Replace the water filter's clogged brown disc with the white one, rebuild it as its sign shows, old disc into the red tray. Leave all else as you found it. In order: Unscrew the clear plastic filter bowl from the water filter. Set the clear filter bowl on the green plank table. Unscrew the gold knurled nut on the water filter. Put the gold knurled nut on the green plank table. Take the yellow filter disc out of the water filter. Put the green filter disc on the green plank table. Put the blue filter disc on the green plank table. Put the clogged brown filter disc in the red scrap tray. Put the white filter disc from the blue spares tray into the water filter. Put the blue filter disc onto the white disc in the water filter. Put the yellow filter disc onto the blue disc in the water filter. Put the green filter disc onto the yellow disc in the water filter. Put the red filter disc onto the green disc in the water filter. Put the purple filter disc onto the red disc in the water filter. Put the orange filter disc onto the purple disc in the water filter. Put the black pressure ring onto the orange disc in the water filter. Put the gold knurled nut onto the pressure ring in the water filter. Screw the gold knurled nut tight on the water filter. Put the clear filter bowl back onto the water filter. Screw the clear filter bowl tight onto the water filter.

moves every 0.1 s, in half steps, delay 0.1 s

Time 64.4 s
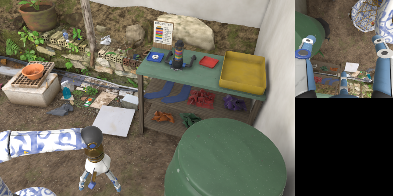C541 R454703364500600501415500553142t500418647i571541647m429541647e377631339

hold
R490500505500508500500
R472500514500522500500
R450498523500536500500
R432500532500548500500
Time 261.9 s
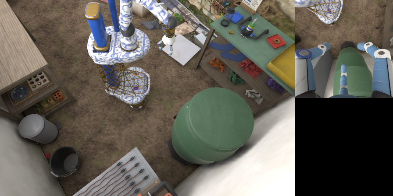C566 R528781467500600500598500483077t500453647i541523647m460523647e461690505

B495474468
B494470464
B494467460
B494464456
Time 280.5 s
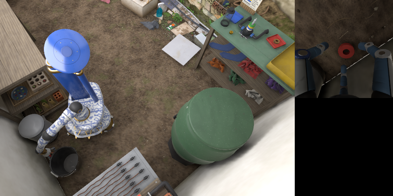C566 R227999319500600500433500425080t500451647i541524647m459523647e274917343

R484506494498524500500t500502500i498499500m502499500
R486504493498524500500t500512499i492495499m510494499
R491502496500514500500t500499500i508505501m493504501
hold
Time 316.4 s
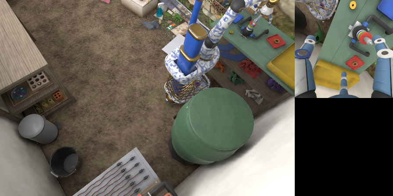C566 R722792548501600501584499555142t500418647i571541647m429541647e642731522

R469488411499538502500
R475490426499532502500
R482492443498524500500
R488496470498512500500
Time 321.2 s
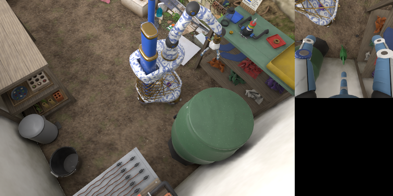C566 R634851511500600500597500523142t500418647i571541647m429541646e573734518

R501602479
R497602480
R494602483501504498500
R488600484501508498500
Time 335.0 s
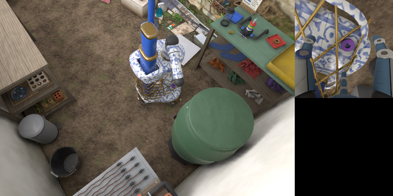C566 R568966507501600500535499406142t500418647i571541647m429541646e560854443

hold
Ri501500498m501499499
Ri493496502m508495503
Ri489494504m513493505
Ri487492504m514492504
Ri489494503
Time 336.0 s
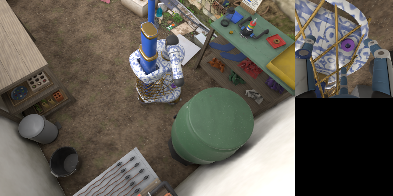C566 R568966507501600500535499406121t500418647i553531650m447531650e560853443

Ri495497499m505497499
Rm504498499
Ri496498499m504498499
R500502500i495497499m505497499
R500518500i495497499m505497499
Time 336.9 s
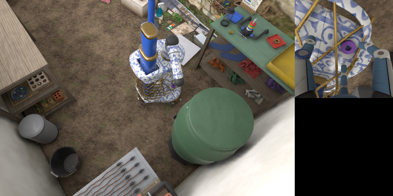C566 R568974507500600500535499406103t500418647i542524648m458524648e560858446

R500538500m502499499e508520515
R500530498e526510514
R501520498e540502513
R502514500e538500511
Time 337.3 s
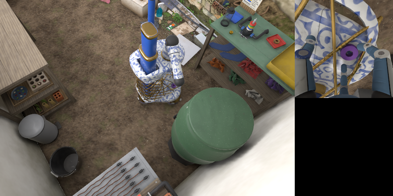C566 R568981507501600499535499406099t500418647i539523646m461523647e565861449

R500510500500500502500e529498509
Re516498506
hold
R500500502
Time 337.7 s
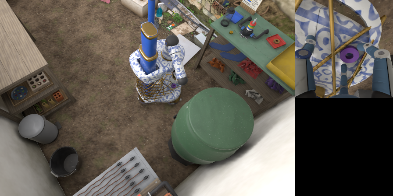C566 R568983507500600500535500406099t500418647i539523646m461523647e569861451

hold
R500500500
hold
hold
R500502500e509500502
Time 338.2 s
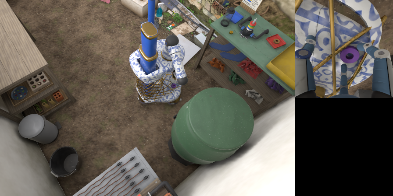C566 R568983507500600500535500406099t500418647i539523646m461523647e569861451

R500504500501500498500e511500503
hold
R500502500500500500500
hold
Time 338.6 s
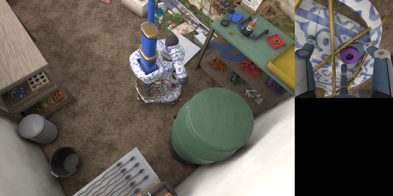C566 R568984507501600500535500406099t500418647i539523646m461523647e571861451

hold
hold
Ri494496500m506496500
hold
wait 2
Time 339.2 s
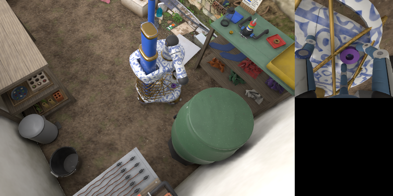C566 R568984507501600500535500406092t500418647i534520646m465520647e571861452

Ri498499500m502499500
Ri497499500m503499500
Ri496499501m505499500
Ri495499501m506499500
Ri494499500m506499499
Rm507498499
Ri493499498
hold
R500498500
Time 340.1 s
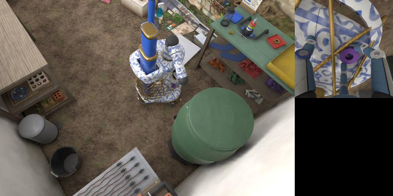C566 R568984507501600500535500406089t500418647i533519647m467518647e571861451

R500492500
R500484500
R500476502
R500474500
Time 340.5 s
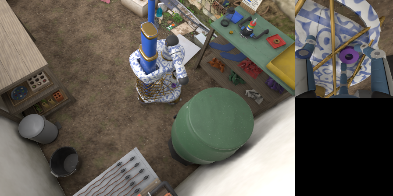C566 R568981507501600500535500406089t500418647i532518647m467518647e571859450

R500470500
R500468500
R500466500
R500466500
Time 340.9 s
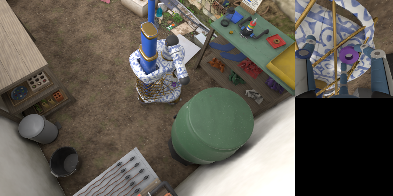C566 R568974507501600500535500406089t500418647i532518647m467518647e572855448

R500466500
R500470500e497482488
R500482500
hold
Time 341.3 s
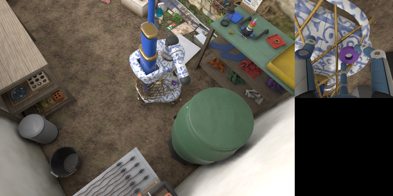C566 R568968507501600500535500406089t500418647i532518647m467518647e572851446

hold
hold
Re520494505
Re552488518
Re573482527
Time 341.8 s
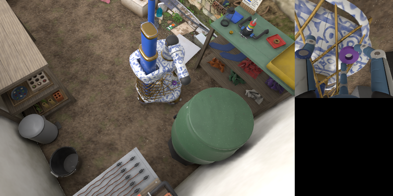C566 R568968507501600500535500406089t500418647i532518647m467518647e578850448

R500498500e579482536
Re576484541
R506496499e565482539
R523490492500500502500e547470521
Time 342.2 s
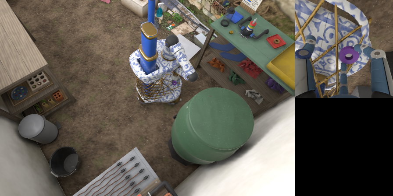C566 R568968507501600500535500406089t500418647i532518647m467518647e593846456

R541482484e533458508
R552476479e529448501
R558474475e530444505
R562472474
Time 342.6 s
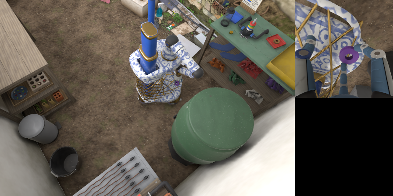C566 R577963503500600500535500406089t500418647i532518647m467518647e600836457

R564470474500498500500
R562464476500494500500
R564456482500490500500
R563446488500484500500
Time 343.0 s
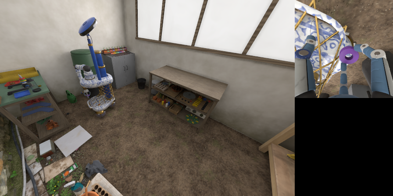C537 R209798653500600500446500584089t500418647i532518647m467518647e186663687

R438434494500476500500
R441424488500468500500
R443418483500462500500
R445418483500460500500
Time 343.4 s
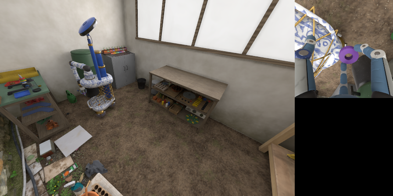C537 R196783652500600499430500572088t500418647i532519647m468518647e180641672

R447416481500460500500
R449412479502460500500
R453414479502462500500
R455412481500462498500
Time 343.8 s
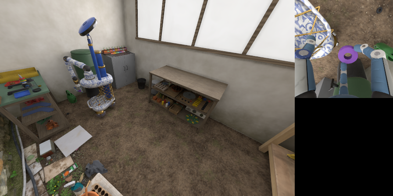C537 R184765647500600500412500547088t500418647i532519647m468518647e183618653

R459410480500460498500
R463408478500460500500
R469408478502462500500
R473404478502462500500
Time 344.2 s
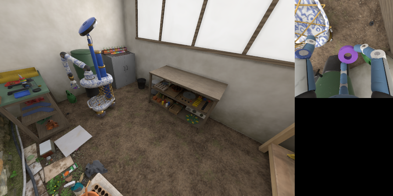C537 R175745643500600499402500519088t500418647i532519647m468518647e195600639

R478404475500462500500
R483404477500464498500e570444468
R487404477502464498500
R490402475502464500500
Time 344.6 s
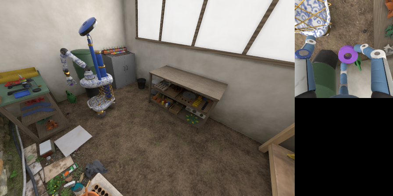C537 R171723637500600499400500491088t500418647i532519647m468518647e211587632

R495404476500464500500
R499404476500466500500
R499402476502466500500
R498402474502466498500
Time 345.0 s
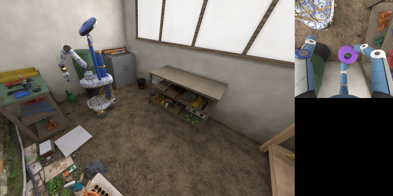C537 R170702631500600499406500465088t500418647i532519647m468518647e227578634

R500402474502466498500
R501402476500466500500
R498402474500466500500
R498404474500466498500
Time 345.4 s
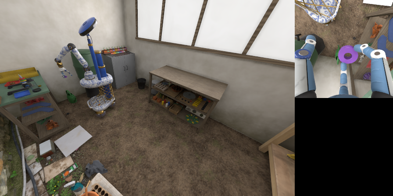C537 R171680625500600500419500442088t500418647i532519647m468518647e240574638

R498404474500466498500
R498402474500466500500
R498402474502466500500
R498404474502466500500
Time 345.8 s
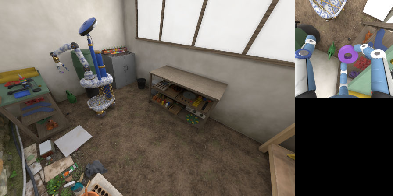C537 R171656619500600500439500421088t500418647i532519647m468518647e247572640

R498402472500466498500
R498402474500466498500
R498404474500466500500
R498406472500466500500
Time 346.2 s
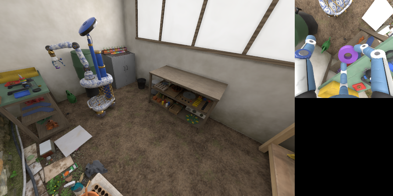C537 R171637614500600500459500409088t500418647i532519647m468518647e248572640

R498414474500470500500
R497432480500476498500
R497452486500482498500
R496478492
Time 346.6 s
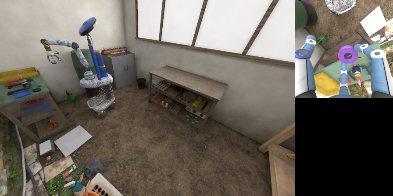C537 R172620609501600500479500402088t500418647i532519647m468518647e246573638

hold
hold
hold
hold
hold
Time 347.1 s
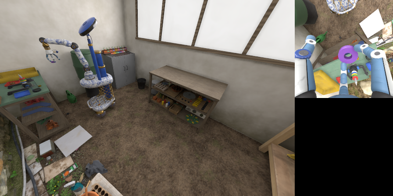C537 R171619609501600500481500402088t500418647i532519647m468518647e245573638

R498500500
hold
R498500500
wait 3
B504498501
B510496503
B517493505
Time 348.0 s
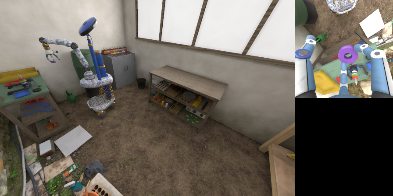C537 R170618608501600500481500402088t500418647i532519647m468518647e243573637

B523491506
B529489508
B534487509
B538485510
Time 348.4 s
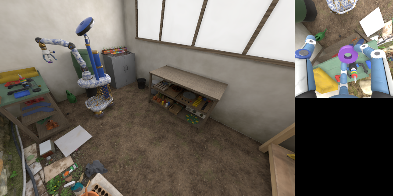C537 R160618602501600500483500401088t500418647i532519647m468518647e231573633

B541484511
B544483513
B546482513
B548482513
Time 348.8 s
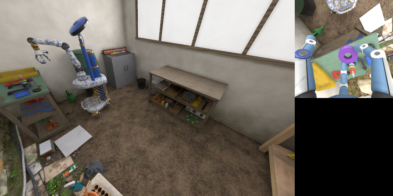C537 R143619592501600500487500401088t500418647i532519647m468518647e212573625

B548482513
B547482513
B546482513
B543483512
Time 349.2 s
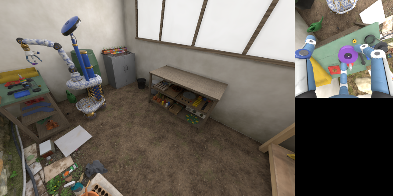C537 R124619581501600500490500400088t500418647i532519647m468518647e192573616

B540484511
B536486510
B532488509
B526490507
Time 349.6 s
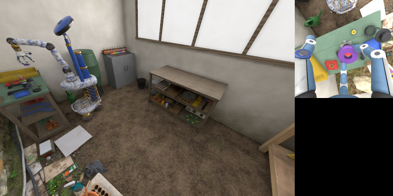C537 R109619570501600500494500400088t500418647i532519647m468518647e177573608

B520492506
B514494504
B508497502
hold
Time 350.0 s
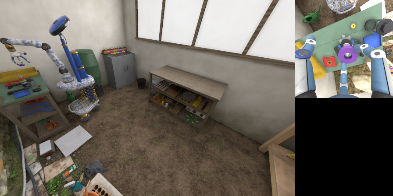C537 R102619565501600500495500400088t500418647i532519647m468518647e171573605

R502500500500500502500
hold
hold
R485512491
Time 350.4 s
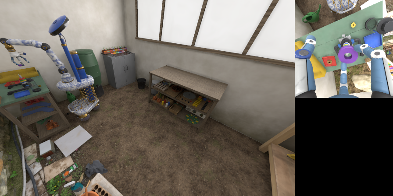C537 R103619565500600500495500400088t500418647i532519647m468518647e171573605

R469524482
R450536473
R440544468
R436550464
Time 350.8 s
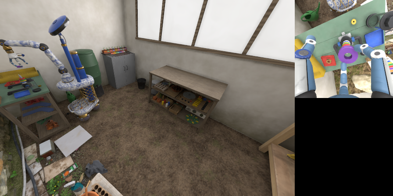C537 R095625560500600501495501400088t500418647i532519647m468518647e163575599

R438548464
R448540469498500502500
R461530478
R479514489
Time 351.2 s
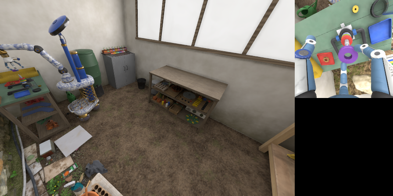C537 R083634553501600500495500400088t500418647i532519647m468518647e153580592

R494504496
hold
hold
hold
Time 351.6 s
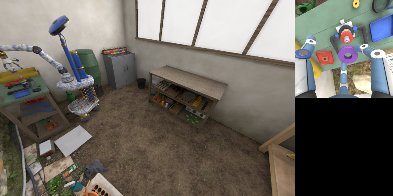C537 R081636552500600500495500400088t500418647i532519647m468518647e152581591

hold
R502498500
hold
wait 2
R513514509
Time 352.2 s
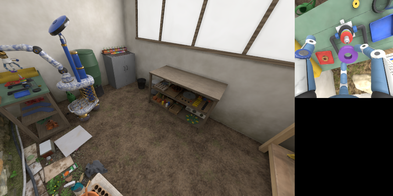C537 R081635552500600500495500400088t500418647i532519647m468518647e152581592

R523530515
R521532513
R510532507
R504534502
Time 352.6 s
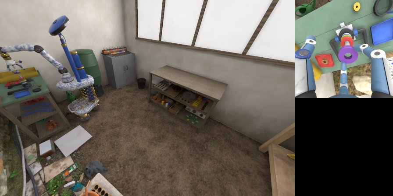C537 R085642555500600500495500400088t500418647i532519647m468518647e156578594

R502536500
R500538500
R500538500
R500538500
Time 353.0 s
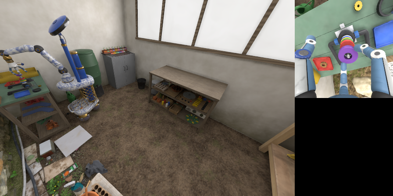C537 R085651555500600500495500400088t500418647i532519647m468518647e156578594

R500536500
R500530502
R500522500
R500512500
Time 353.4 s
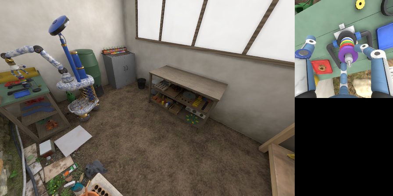C537 R085657555500600500495500400088t500418647i532519647m468518647e155579593

hold
hold
hold
Ri501500500m500501500
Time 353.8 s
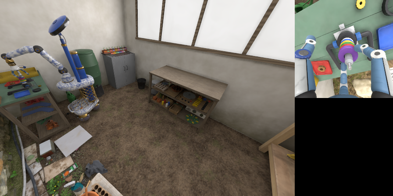C537 R085658555500600500495500400088t500418647i532519647m468518647e155579593

Ri499500500m500500501
Rt500499500i501501500m499500500
Rt500498500i501501500m499501500
Rt500497499i502501500m498501499
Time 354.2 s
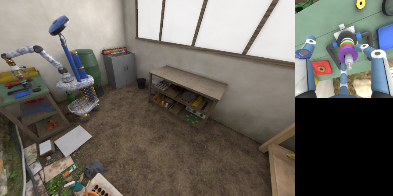C537 R085658555500600500495500400091t500417647i533519647m466518648e155579593

R500496500t500497499i503502500m497502499
R500474500t500499500i512507500m488507500
R500448500t500501501i521512500m480512500
R502428502t500503501i529516500m472517500
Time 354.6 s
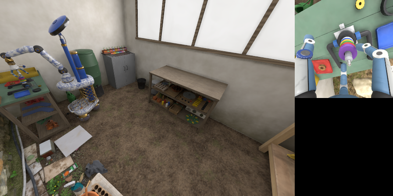C537 R085652555500600500495500400107t500414646i543525647m457524648e156578594

R506420506t500503500i528516499m472517499
R529430520
R556448539
R577466551
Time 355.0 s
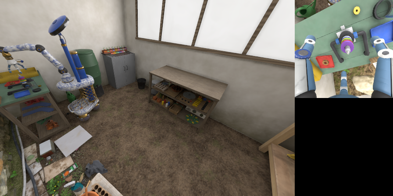C537 R091637559499600500495500400142t500418647i570541647m429541647e163575599

R581480555
R571488550t500501500
R557492541t500501500
R531496522
